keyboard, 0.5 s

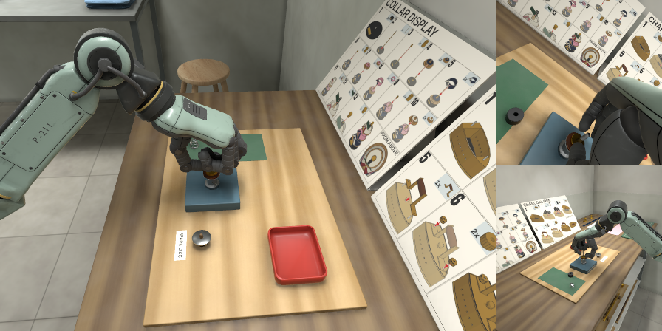R -55 413 470, 5 100 1, 99 -5 10, 9, tips 22 36 129, 24 76 130, 7 52 89, -13 48 80. Camera 480, 2 65 76, 100 -3 0

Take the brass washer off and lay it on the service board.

> f8 index 0 1 0
